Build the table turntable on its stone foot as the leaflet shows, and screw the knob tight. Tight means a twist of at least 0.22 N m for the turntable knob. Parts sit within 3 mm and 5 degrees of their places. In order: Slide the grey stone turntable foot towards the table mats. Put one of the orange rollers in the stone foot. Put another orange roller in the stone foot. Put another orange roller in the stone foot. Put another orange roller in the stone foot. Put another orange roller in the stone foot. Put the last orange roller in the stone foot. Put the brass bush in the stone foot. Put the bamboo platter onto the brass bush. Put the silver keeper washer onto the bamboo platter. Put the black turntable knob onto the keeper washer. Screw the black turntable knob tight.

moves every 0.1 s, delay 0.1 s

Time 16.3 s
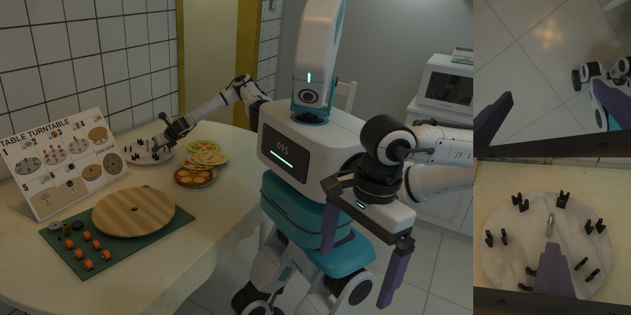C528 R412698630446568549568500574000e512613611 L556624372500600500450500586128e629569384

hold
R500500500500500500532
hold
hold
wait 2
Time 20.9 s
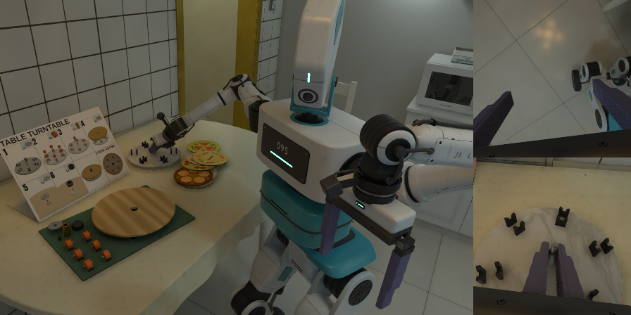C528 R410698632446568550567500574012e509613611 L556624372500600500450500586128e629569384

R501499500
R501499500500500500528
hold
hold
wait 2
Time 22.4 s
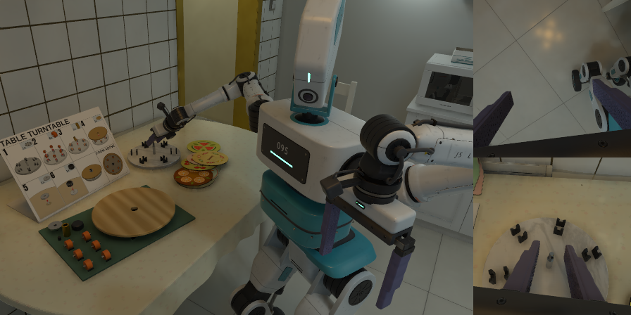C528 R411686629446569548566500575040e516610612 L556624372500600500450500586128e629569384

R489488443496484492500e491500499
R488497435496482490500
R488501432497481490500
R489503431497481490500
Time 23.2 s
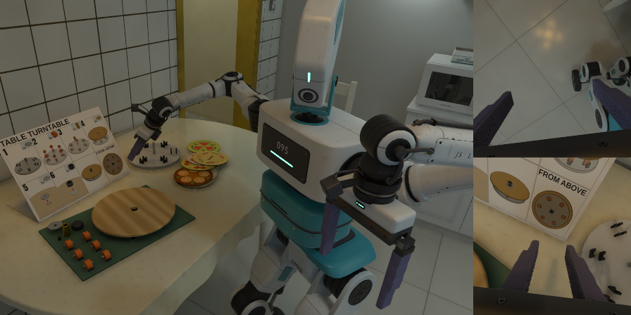C528 R402679576451586515520495598043e497610607 L556624372500600500450500586128e629569384

R490501434501481490500
R491501434502481490500
R491501434503481490500
R490501435504481491500e454505457
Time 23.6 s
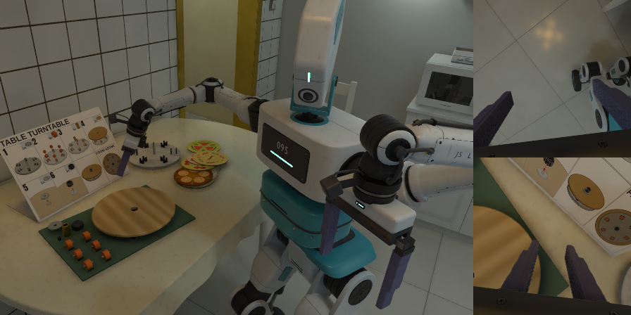C528 R398680547464593504490492599043e477615596 L556624372500600500450500586128e629569384

R490500435504481491500
R490499436505481491500
R491501436505481492500
R490501436506482493500
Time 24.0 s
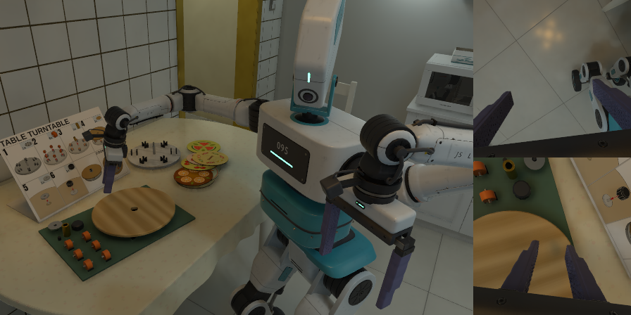C528 R394680518477597501460489591043e458617574 L556624372500600500450500586128e629569384

R490500437507482493500
R491500442507483494500
R492502450506485496500
R494511466504489498500
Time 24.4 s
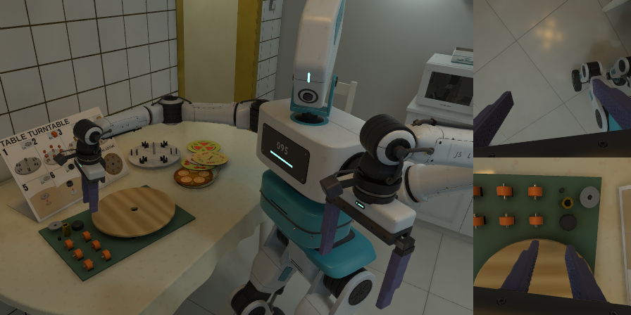C528 R390681491488599506436487576043e448616543 L556624371500600500450500586128e629569384

R496521483502495499500
R497523495501498500500
R498519499
R499511500
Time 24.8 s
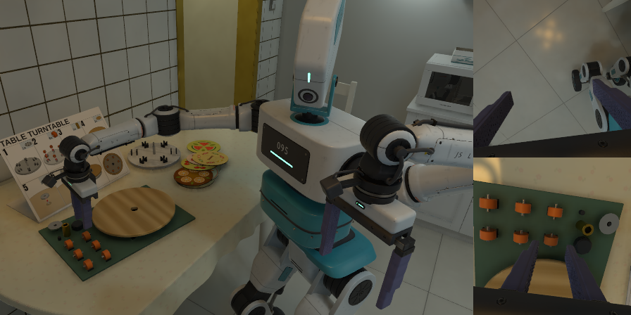C528 R388688481491599510428487568043e448619527 L556624372500600500450500586128e629569384

hold
hold
hold
R501502501
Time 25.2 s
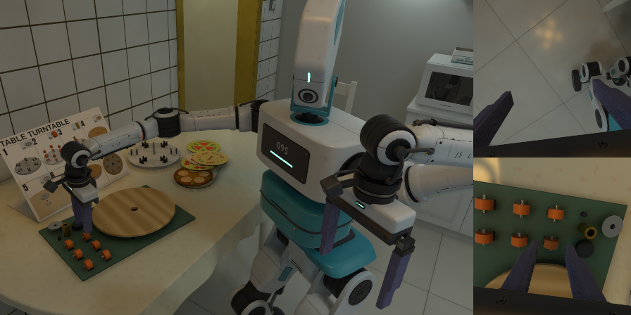C528 R388691481490599510427486567043e448620528 L556624372500600500450500586128e629569384

R501505502
R501513503
R500519503
R499523503
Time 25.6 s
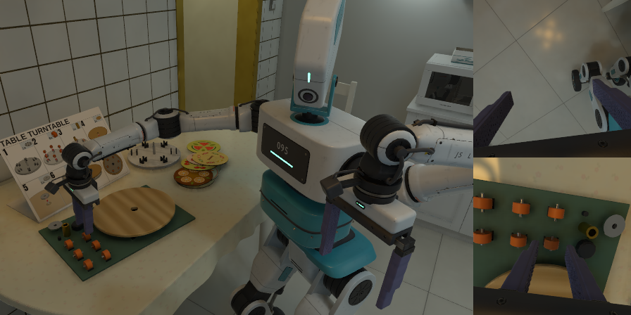C528 R388693482490599510427486567043e448621529 L556624372500600500450500586128e629569384

R498522503
R498515501
R499507500
R500502500
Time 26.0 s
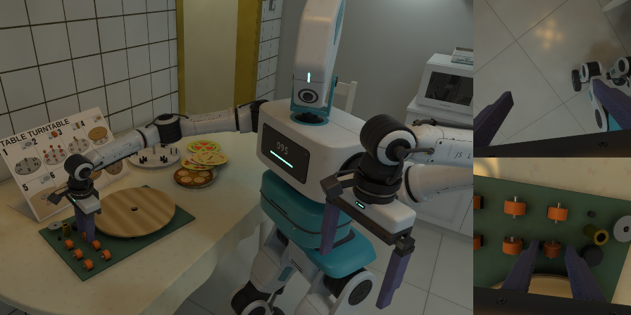C528 R388702483490599510427486568043e448625528 L556624372500600500450500586128e629569384

hold
hold
R500500500500500500475
hold
hold
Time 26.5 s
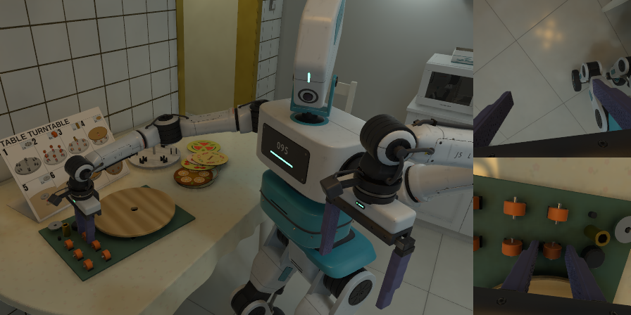C528 R388703483490599510427486567043e448626528 L556624372500600500450500586128e629569384

hold
hold
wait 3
R500496500
R500490500
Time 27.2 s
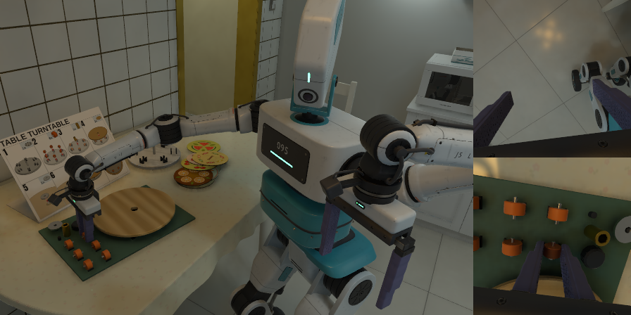C528 R388702483490599510427486567027e448626528 L556624372500600500450500586128e629569384

R500477502
R501465506
R504461519500499500500
R507463534500497500500
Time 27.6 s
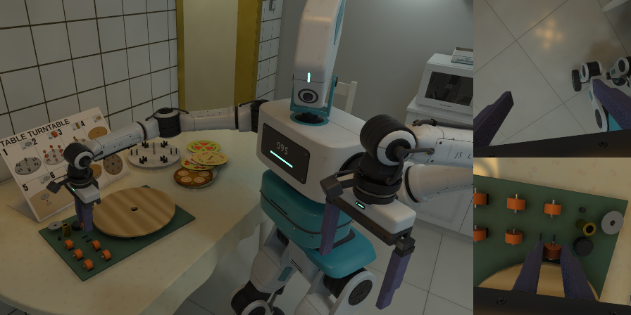C528 R388691485489599509427486567027e448621531 L556624371500600500450500586128e629569384

R510475550501497500500
R512488560501496500500
R513496564501496500500
R514500566501496500500
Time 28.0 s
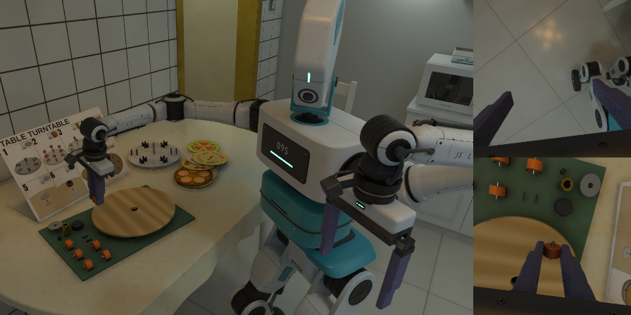C528 R392681507487599510424484563027e450617554 L556624372500600500450500586128e629569384

R514501566501496500500
R513501565501496500500
R513500565501496500500
R513500565502496500500
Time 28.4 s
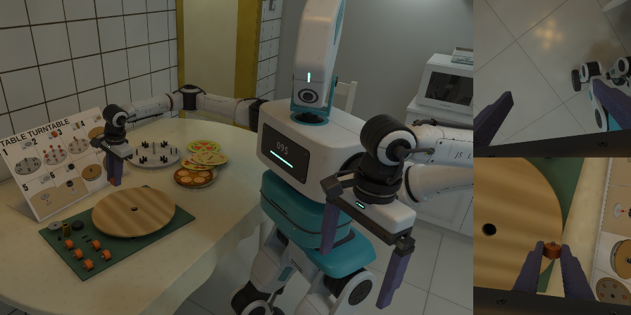C528 R398681536485598510420482558027e461616579 L556624372500600500450500586128e629569384

R513500564501496501500
R513501564501496501500
R513500564501496500500
R513500564501496500500
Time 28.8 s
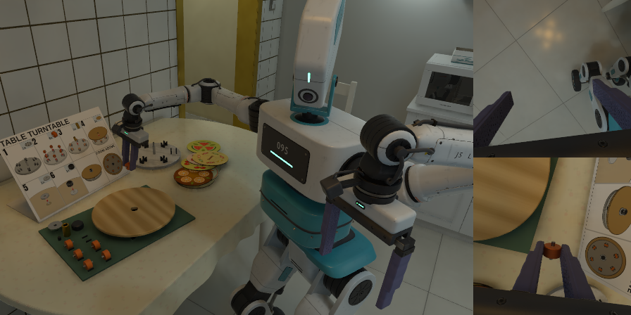C528 R404682565483598510417480552027e477614596 L556624372500600500450500586128e629569384

R513500564501496501500
R513500565501496501500e535498519
R513500564501496501500e533500515
R512500564501496502500e529501512
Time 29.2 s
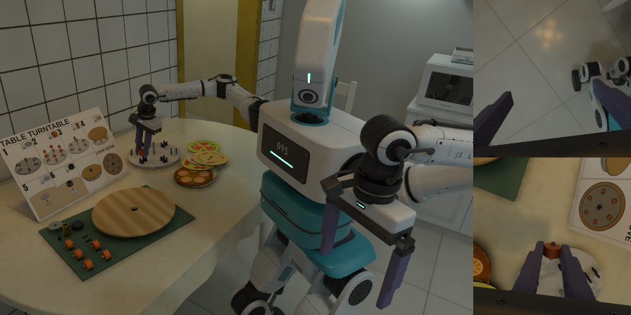C528 R410682593481598510414479547027e493612605 L556624372500600500450500586128e629570384

R512500564501496501500
R513500564501495501500
R513500564502495501500
R513499564502496502500
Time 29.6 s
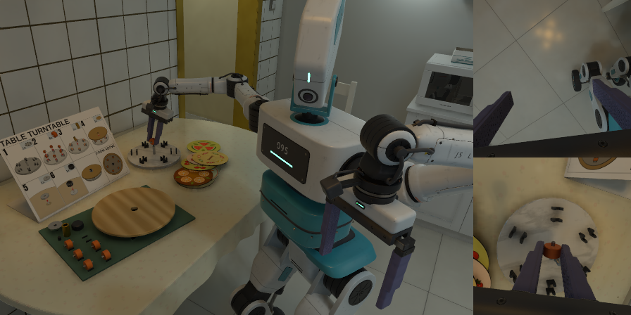C528 R416682621479597509411477540027e504612609 L556624372500600500450500586128e629569384

R512499561501496502500
R511501556501496501500e495505500
R507508540
R503516523502499500500
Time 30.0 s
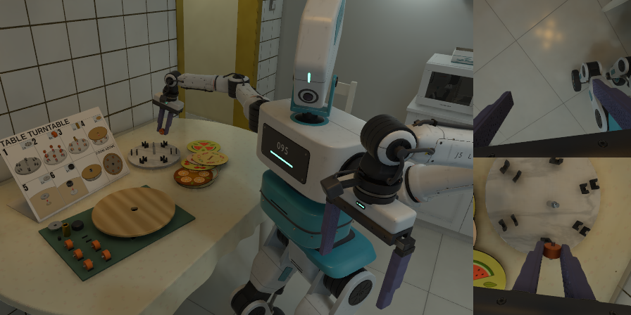C528 R421682647476597508410475535027e505613610 L556624372500600500450500586128e629569384

R501518510
R500516502
R500509499
R500503499
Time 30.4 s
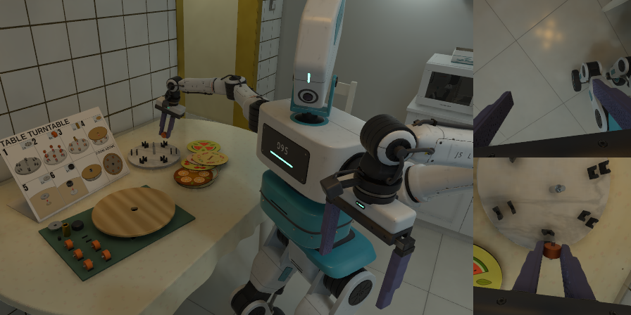C528 R421689651477597510410475534027e503614609 L556624372500600500450500586128e629569384

hold
hold
R499501499
R499503499499500500500
R498507499
